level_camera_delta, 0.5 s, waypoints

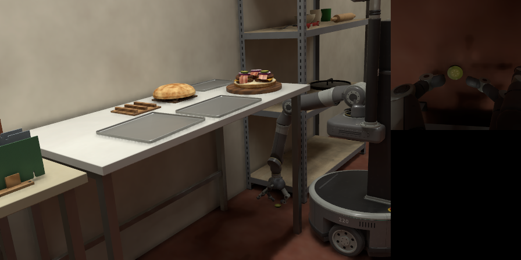R 435 1220 2421, 2 100 -1, -76 2 65, 42, tips 0 -34 158, 30 125 156, 0 31 160, -30 125 157. Base. Camera 1252, -2 28 96, 100 8 0

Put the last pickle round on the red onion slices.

R500528500500500501501t500500500i500501500m500500500r500500500 B500500500
